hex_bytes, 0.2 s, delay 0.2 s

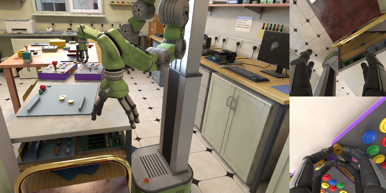R -510 422 1610, -8 99 -11, 81 0 -59, 18, tips 19 -16 145, 18 18 145, -18 4 140, -18 -5 140. L -91 355 594, 0 100 0, -95 0 31, 126, tips 18 74 147, 18 -74 147, -18 -74 147, -18 74 147. Base. Camera 494, 1 41 91, 100 -3 0

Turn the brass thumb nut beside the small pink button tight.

8167A17FE8C7801D73FA7800800800800800800800800800800800800800800800800800800000800800800800800800800800800800800800800800800
